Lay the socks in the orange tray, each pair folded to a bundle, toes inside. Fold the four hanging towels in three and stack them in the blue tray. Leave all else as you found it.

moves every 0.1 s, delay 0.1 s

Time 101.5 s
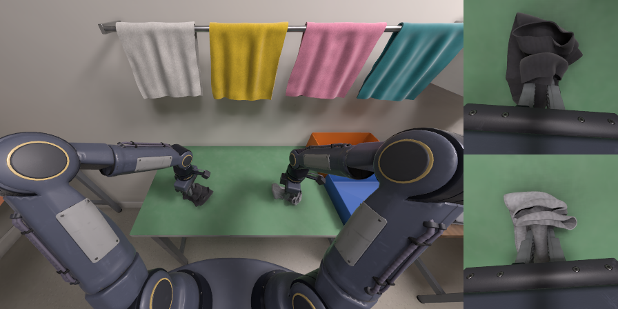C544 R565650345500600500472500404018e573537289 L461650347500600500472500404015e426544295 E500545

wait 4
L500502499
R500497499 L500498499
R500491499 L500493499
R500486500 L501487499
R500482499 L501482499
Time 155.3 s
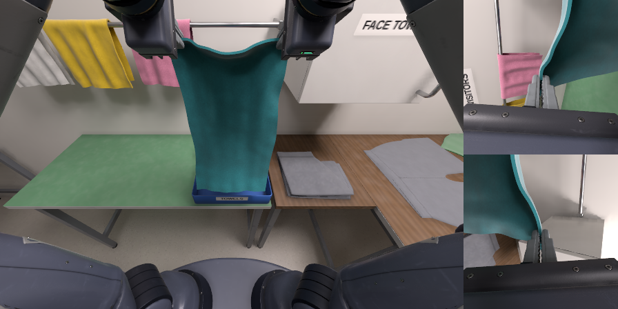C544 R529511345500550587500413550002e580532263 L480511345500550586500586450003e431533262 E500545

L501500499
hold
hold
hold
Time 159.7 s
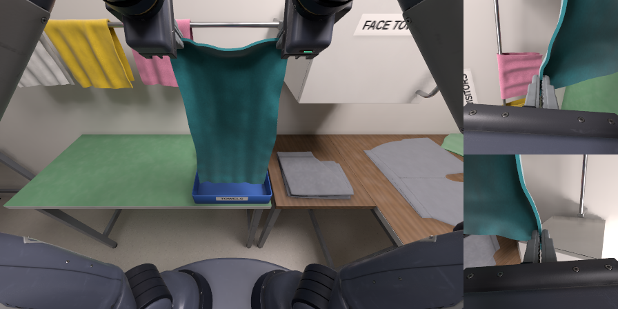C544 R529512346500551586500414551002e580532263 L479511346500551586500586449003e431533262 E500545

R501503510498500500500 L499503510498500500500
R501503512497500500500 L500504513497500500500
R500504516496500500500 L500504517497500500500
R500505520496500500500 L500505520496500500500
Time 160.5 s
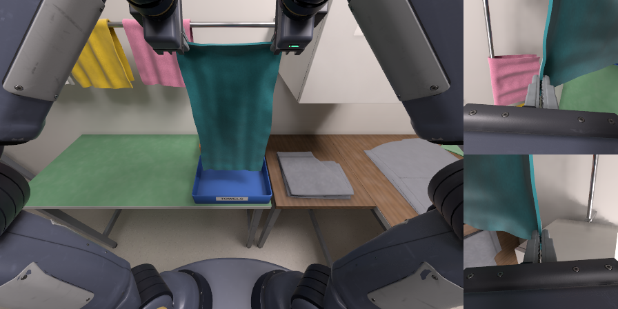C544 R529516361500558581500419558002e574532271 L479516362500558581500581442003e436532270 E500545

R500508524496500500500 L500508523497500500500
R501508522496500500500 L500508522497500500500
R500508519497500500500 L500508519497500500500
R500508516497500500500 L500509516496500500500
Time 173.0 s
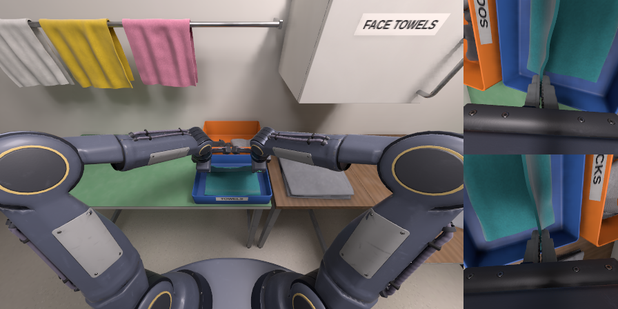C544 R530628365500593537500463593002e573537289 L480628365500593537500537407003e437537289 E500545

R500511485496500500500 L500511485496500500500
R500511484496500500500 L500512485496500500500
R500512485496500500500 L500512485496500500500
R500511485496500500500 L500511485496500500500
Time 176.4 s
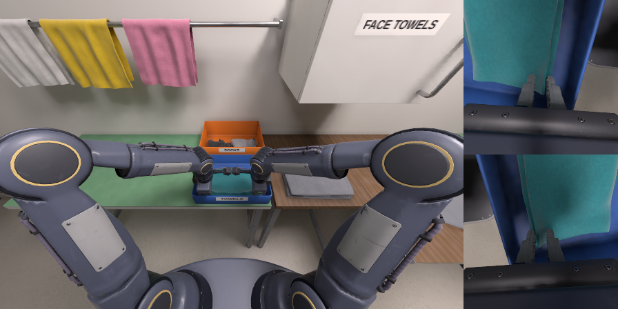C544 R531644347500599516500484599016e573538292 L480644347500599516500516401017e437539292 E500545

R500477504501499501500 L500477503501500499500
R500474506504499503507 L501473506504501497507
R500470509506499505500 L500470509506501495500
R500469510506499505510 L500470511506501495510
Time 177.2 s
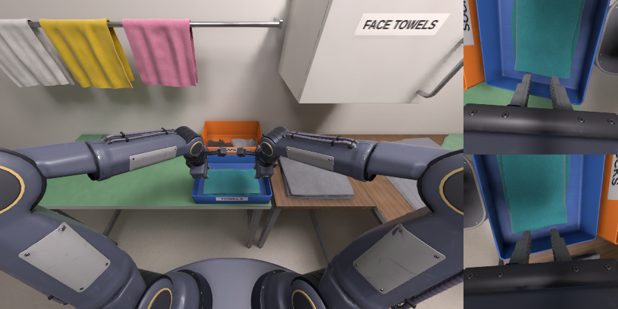C544 R531622355490595530499470595029e579535280 L480622355510595530500530405030e432536280 E500545

R500474520511498506500 L500474520511502494500
R501476521511497506503 L500475521511502495503
R500477522511497505500 L500477522511503495500
R500477523511498505500 L500478523511503494500
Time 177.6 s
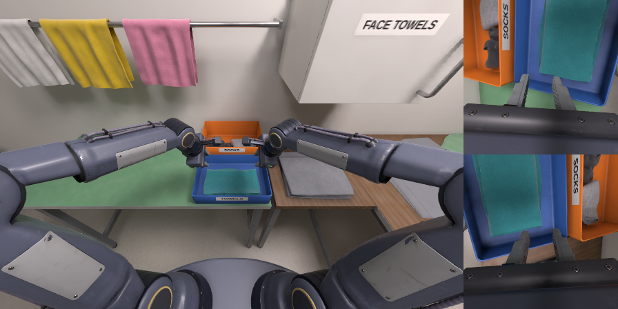C544 R531612364481588543499456590035e581535276 L480612364519588543500544410036e430535275 E500545

R500483517509499504500 L500484518509502495500
R500492508 L500492508
hold
hold
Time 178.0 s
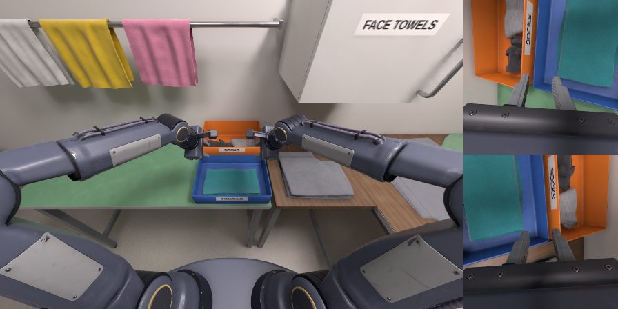C544 R531606370476582551500447585035e582535275 L480606370524582551500553415036e429535274 E500545

hold
B500503500
B500513500
B500526500
B501539501
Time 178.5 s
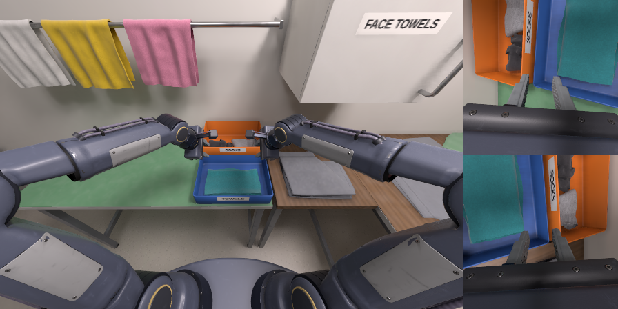C544 R530606370476582551500447585035e582535275 L480606370524582551500553415036e429535274 E500545

B501549501
B501557501
B501563501
B501567501
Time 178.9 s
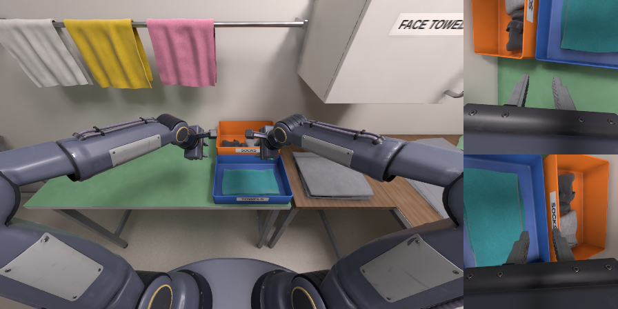C544 R531606370476582551500447585035e585535275 L480606370524582551500553415036e432535274 E500545

R500499499 B501568501
B501565501
B501557501
B500551500
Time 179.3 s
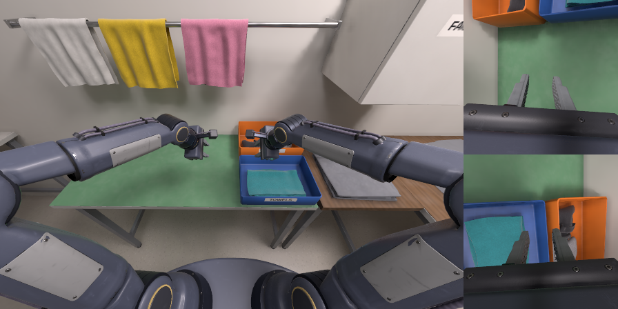C544 R531606370476582551500447585035e586535274 L480606370525582551500553415036e432535274 E500545

B500542500
B500529501
B501516501
hold
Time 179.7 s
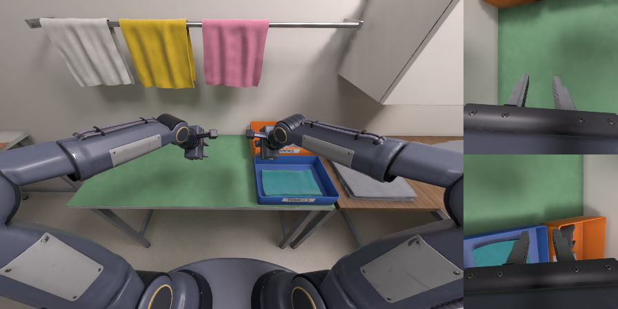C544 R531606370477582551500447585035e584535274 L480606370525582551500553415036e431535274 E500545

hold
hold
hold
hold
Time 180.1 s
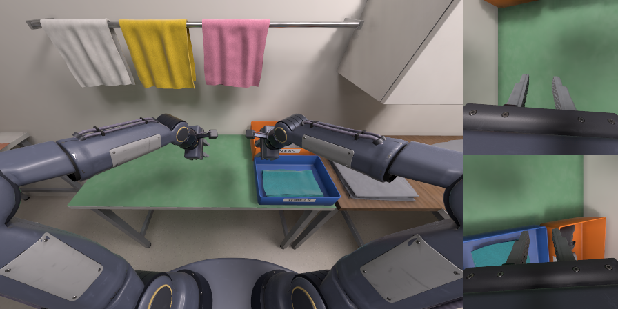C544 R531606370476582551500447585035e582535275 L480606370524582551500553415036e429535274 E500545

hold
hold
R500493507507499501500 L501493507507501499500
R500487516514498502500 L502487516514502498500
R500484520517497502500 L501484520517503498500
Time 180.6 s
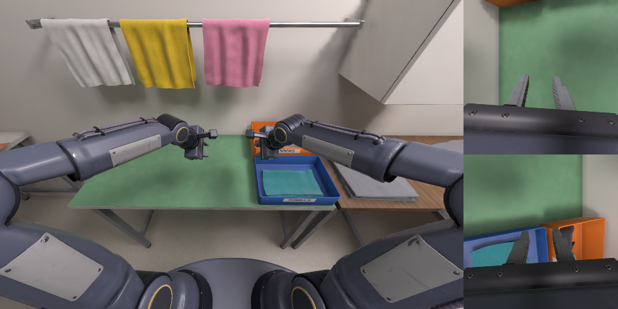C544 R531605371476581554500444583035e582535274 L480606371525580554500556417036e429535274 E500545

R500483520518497502500 L501483520518503498500
R500483519518497502500 L502483520518503498500
R500484518518497502500 L503484518517503498500
R500484519518497502500 L501484519517503498500
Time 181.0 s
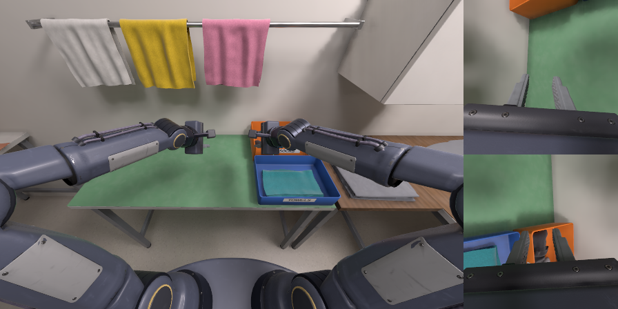C544 R531599379471564571499425567035e583535273 L481599380530564571499575433036e429535273 E500545

R499485518517497502500 L501484518517503497500
R499488515514498502500 L502488514515503497500
R499490510511498502500 L502490510512503498500
R499490508510498502500 L501490509510502499500
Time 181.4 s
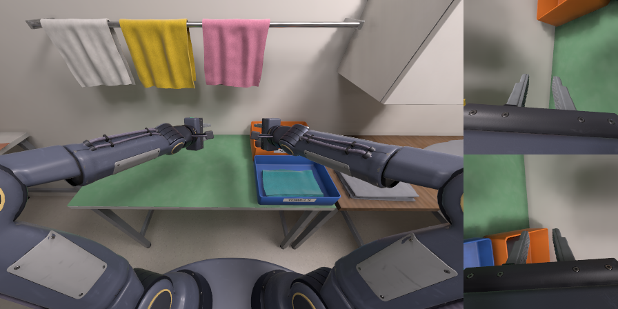C544 R530594387466545582499412548035e579533274 L482594387535545582499588452036e432534274 E500545

R501489511511498501503 L500489511511501499503
R501488515514498501500 L501488514514502498500
R501486517517498502500e474499514 L501486517517502498500
R501486517518500501500 L499486518518500499500
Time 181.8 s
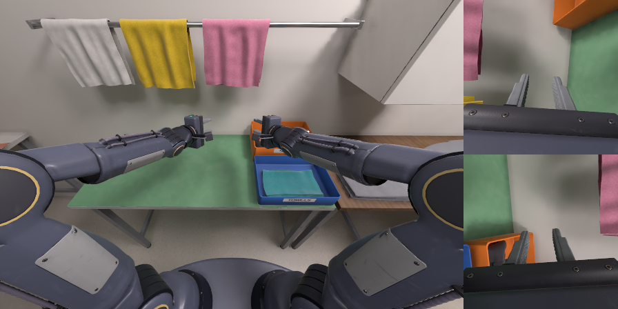C544 R530589392462531587499406533038e570532275 L482589392539531587499594467039e439533276 E500545

R501486517518501500500 L500485517518499499500e524502518
R501486517518502500500 L500485517518499499500
R501486516518502501500 L500486516518499499500
R500486516518501501500 L499487516517498500500
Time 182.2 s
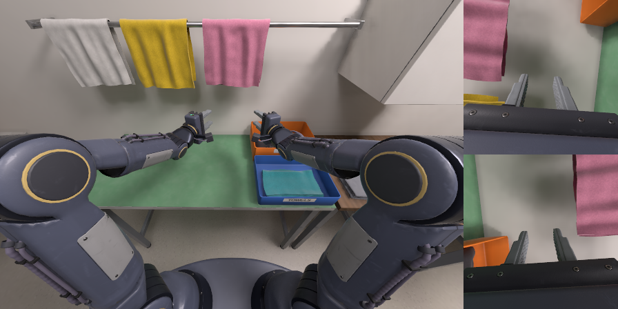C544 R530584399462508592500400508038e560533282 L483583400539507592500600492039e448533283 E500545

R501487515517501500500 L500487515517498500500
R501487515517502500500 L501487515518498499500
R500487515518502500500 L500488514518499499500
R500488515518501500500 L500488515518499500500
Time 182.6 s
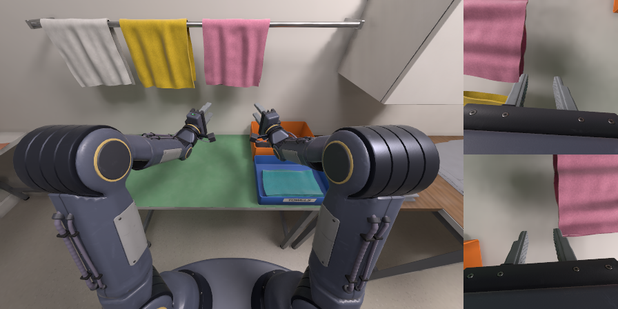C544 R530578406464485592501401484038e552537292 L482578406537484592501599517039e455537293 E500545

R500488514517501501500 L500488514517499500500
R500488513517501501500 L500488513517499499500
R500488513518501500500 L500488513518499499500
R500489513518502500500 L500489513517499499500
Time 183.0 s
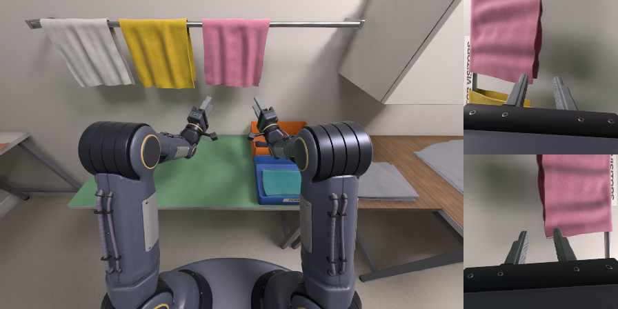C544 R530574413466462586501408460038e546544304 L482574413535462585501591540039e461543304 E500545

R500490512517502500500 L500490513517498499500
R500490512517501500500 L500490512518498499500
R500492510514501500500 L500492509515499500500
R500496505508500501500 L500496505
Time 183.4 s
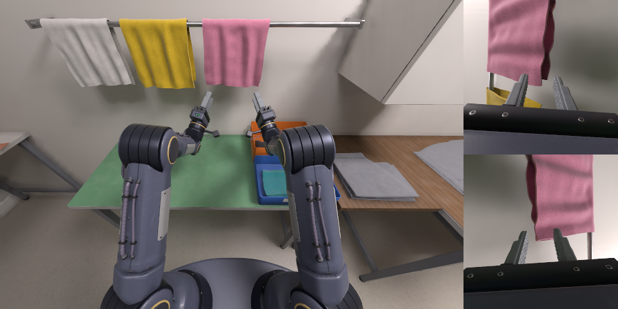C544 R530570418467442575499421439038e542553314 L482570418533442574500579562039e464553315 E500545

R500497499503500501500
R500498497
hold
R501498502500500500492 L499497501500500500492
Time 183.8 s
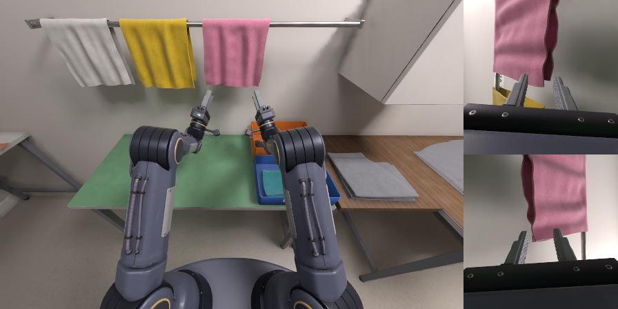C544 R530569420468436570500426433038e542556318 L482569420533437570500574567039e465556318 E500545

R503494509 L498492506
R504491513500500500485 L497488509500500500485
R503491514 L497488510
R502491512 L498488509
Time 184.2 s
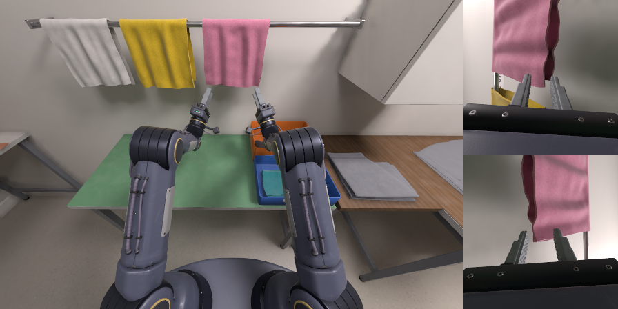C544 R531567423468436570500426433038e542557319 L482566422533437570500575567024e464556318 E500545

R500491509 L500490509
R499491507 L501491507
R499492506 L501492506
R499494505500500500495 L501493504500500499495
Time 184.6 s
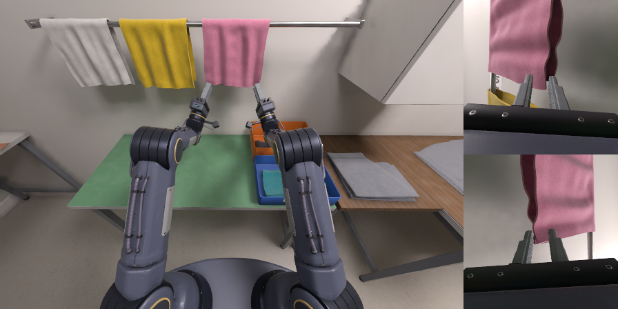C544 R531563428468436570500426433023e543559320 L481562426533437570500575567024e464557319 E500545

R499495503 L501495503
R499496501500500500496 L501496501500500500492
R500497500 L500497500
R500497501 L500497501
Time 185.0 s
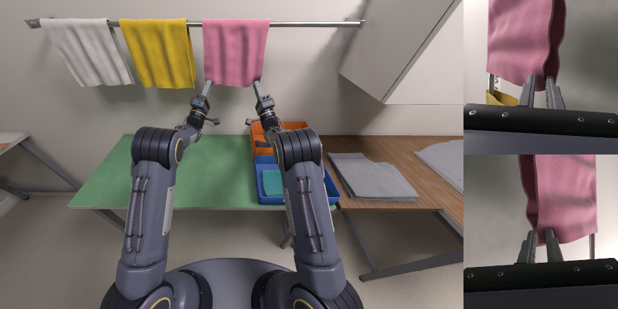C544 R531562430468436570500426433014e543559320 L482560428533437570501575567016e464557319 E500545

R500497503 L500496503
R500497503 L500497503
R500498501 L500498501
hold
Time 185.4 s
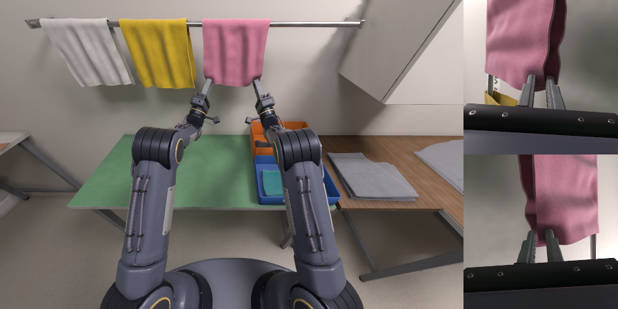C544 R531561431468436570500426433014e543560321 L482559430533437570500575567016e464558319 E500545

hold
hold
hold
hold
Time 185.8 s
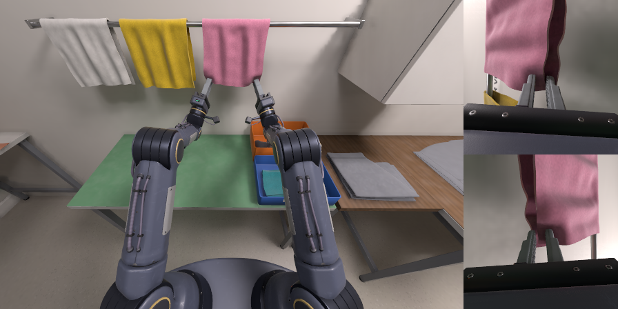C544 R531561431468436570500426433014e543560321 L482559430533437570500575567016e464558320 E500545

hold
hold
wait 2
R500499499500500500493 L500499499501500500492
R500499499500500500493 L500499499501500500492
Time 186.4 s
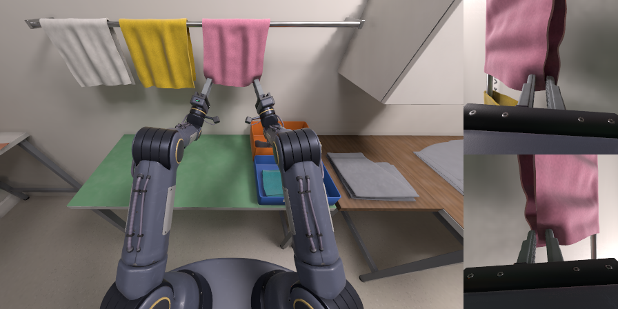C544 R531561431468436570500426433014e543560321 L482559430533437570500575567016e464558320 E500545

R500499499500500500493 L500499499500500500492
hold
L500499498500500500495
R500499498500500500495 L500499499
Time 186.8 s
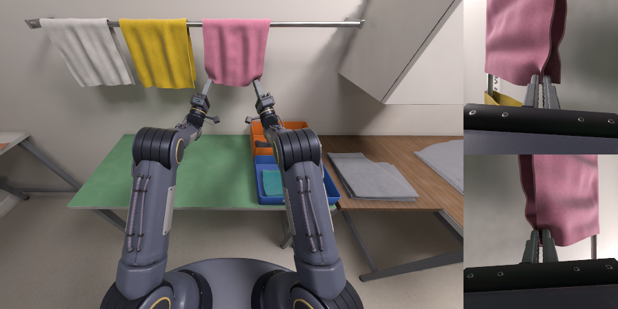C544 R531561431468437570500426433005e543560321 L482559430533437570500574567006e464558320 E500545

hold
hold
R500499499
hold
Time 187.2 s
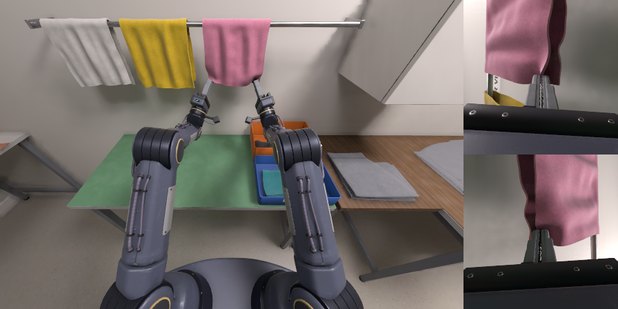C544 R531560431468437570500426433001e543560321 L482559430533437570500574567003e464558320 E500545

hold
hold
hold
hold
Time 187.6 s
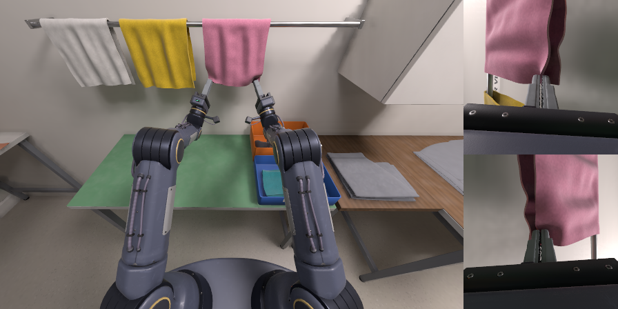C544 R531560431468437570500426433001e543560321 L482559430533437570500574567003e464558320 E500545

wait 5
R500503498 L500503497
R500508497 L500508496
R500511496 L500511496
R500510496 L500511497
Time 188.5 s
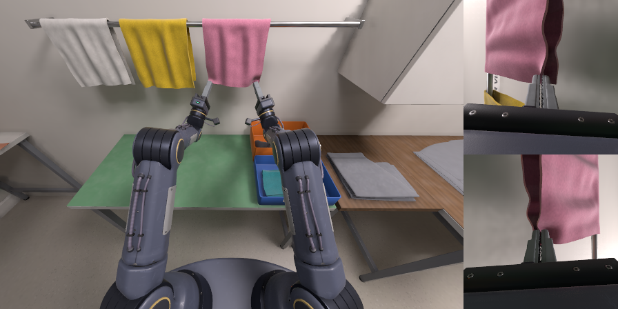C544 R531563431468437570500426433001e543560321 L482561429533437570500574567003e464558320 E500545

R500509496 L500510497
R500509496 L500509497
R500506497 L500506497
hold
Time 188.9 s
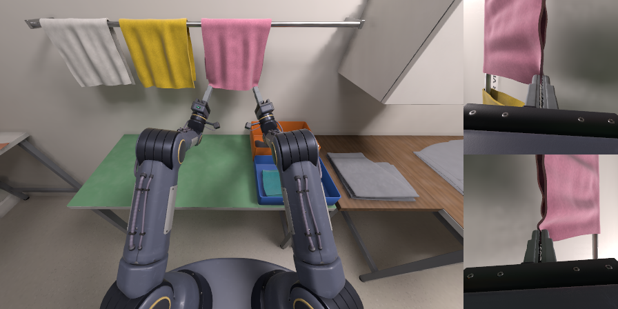C544 R531567429468437570500426433001e543561322 L482566428533437570500574567003e465560321 E500545

hold
hold
hold
hold
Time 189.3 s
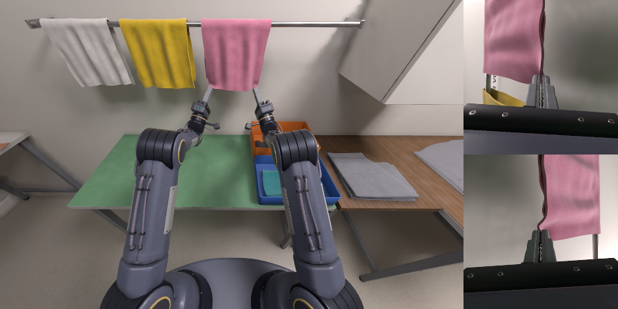C544 R531567429468437570500426433001e543562322 L482566428533437570500574567003e465560321 E500545

L500498499
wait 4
R500499499500500500536 L500499499500500500535
hold
hold
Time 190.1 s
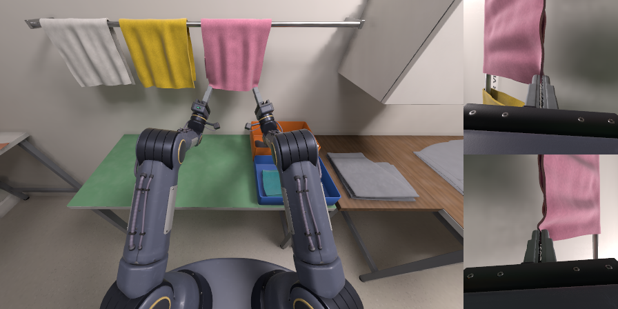C544 R531567429468437570500426433001e543561322 L482566428533437570500574567002e465560321 E500545

hold
hold
hold
hold
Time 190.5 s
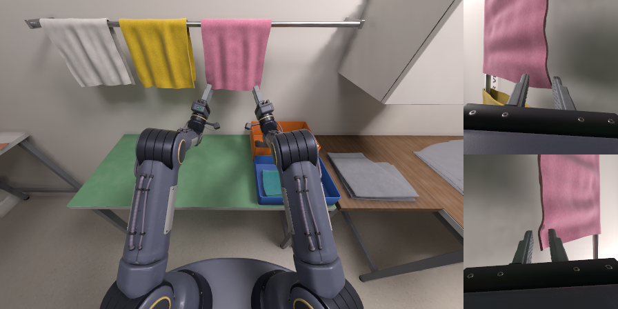C544 R531567429468437570500426433030e543561322 L482566428533437570500574567038e465560321 E500545

hold
hold
R500500498 L500499498
R500500497 L500499497
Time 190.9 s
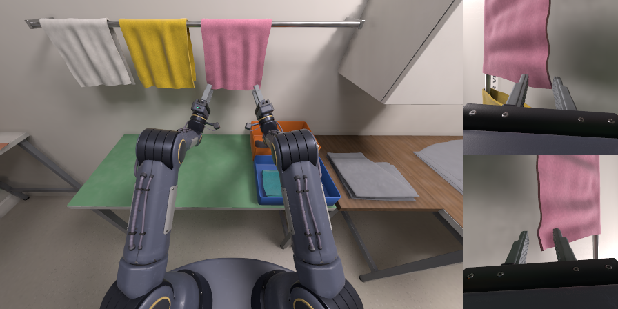C544 R531567429468437570500426433037e543561322 L482566428533437570500574567037e465560321 E500545

R500499497 L500499497
hold
hold
hold
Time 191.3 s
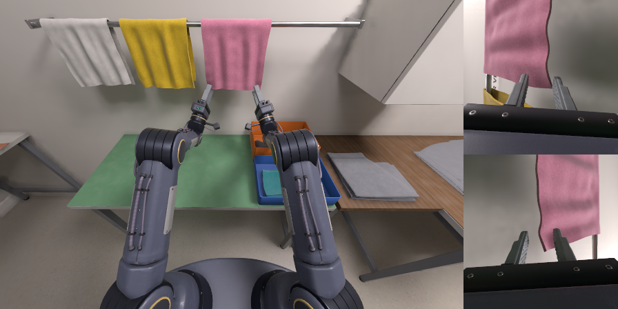C544 R531567429468437570500426433037e543561322 L482566428533437570500574567037e465559321 E500545

hold
hold
hold
hold
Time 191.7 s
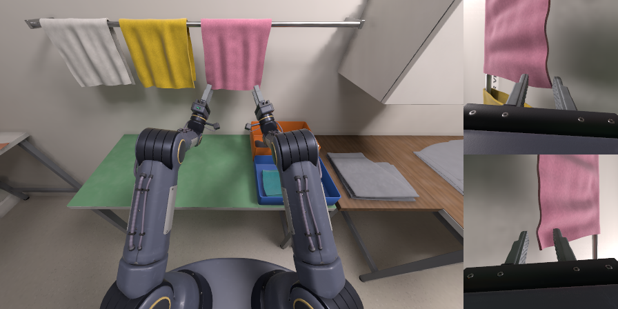C544 R531567429468437570500426433037e543561322 L482566428533437570500574567037e465559321 E500545

hold
hold
hold
hold
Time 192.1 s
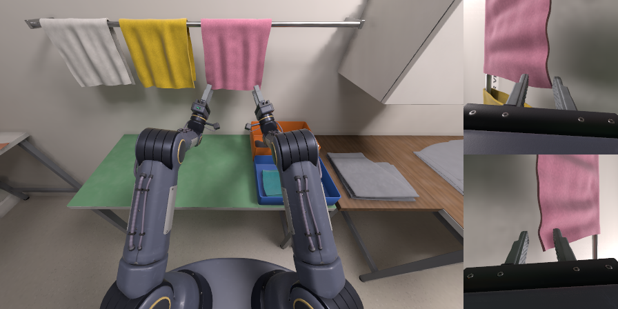C544 R531567429468437570500426433037e543561322 L482566428533437570500574567037e465559321 E500545

hold
hold
hold
hold
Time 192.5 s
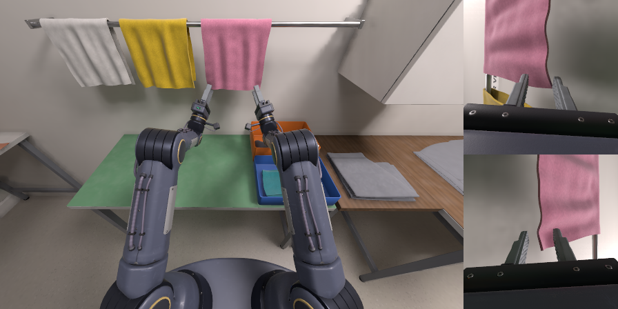C544 R531567429468437570500426433037e543561322 L482566428533437570500574567037e465559321 E500545

hold
R501497501 L501499503
R502495503 L502499507
R502494504 L502498507
R502494502 L502498505
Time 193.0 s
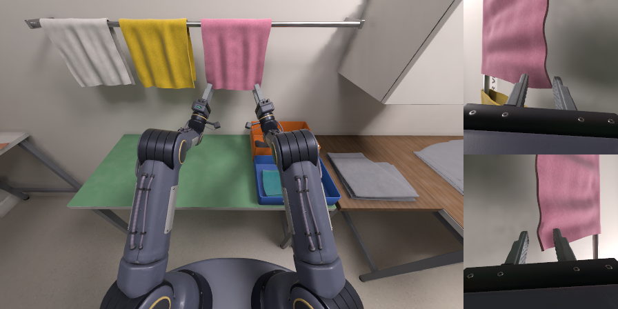C544 R531566430468437570500426433037e543561322 L482566430533437570500574567037e465561322 E500545

R502493501 L501496503
R501494500 L501496502
L500496500
R500498499
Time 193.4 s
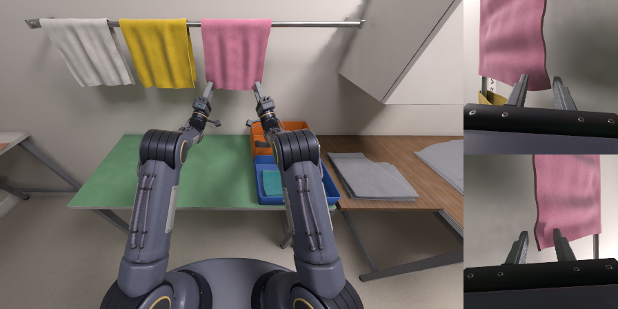C544 R532564431468437570500426433037e543561322 L483565432533437570501574567037e465562323 E500545

hold
L500499499
hold
hold
R500499499500500500481 L500499499500500500482
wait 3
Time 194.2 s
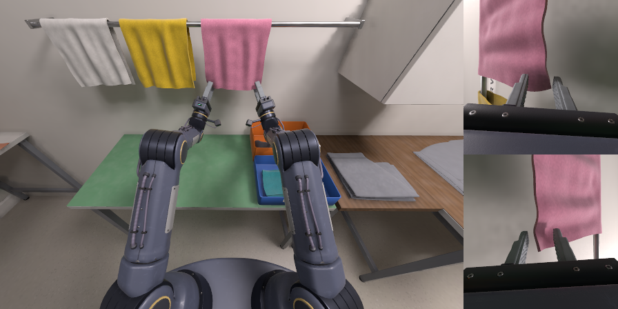C544 R532564431468437571500426433037e543561322 L483564432533437570500575567037e465562322 E500545

hold
L500499499500500500497
hold
hold
